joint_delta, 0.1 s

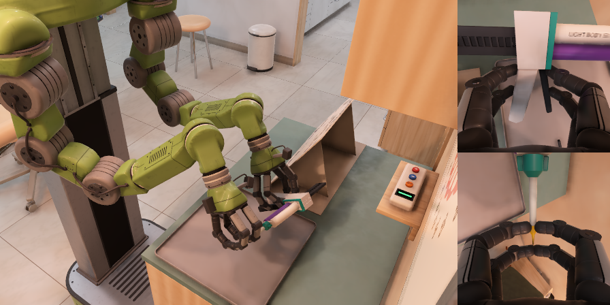R joints -21 -8 56 82 18 -123 63, 583 -119 918, 57 -23 -79, 79 -10 61, 3, tips 19 -10 130, 18 9 130, -18 6 129, -18 -6 129. L joints -10 -30 79 69 157 97 -120, 575 88 882, 57 -20 -79, -22 -97 9, 34, tips 19 22 144, 18 -27 147, -18 -36 147, -18 30 145. Torso joints 615. Base. Camera 850 -582 1597, -43 66 -61, 83 55 0

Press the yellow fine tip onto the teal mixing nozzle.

R498503500497498499502497t500511493i500482488m500484489r500516489 L502499502502498501500485t500473488i498542480m498545482r498462485 B500500500
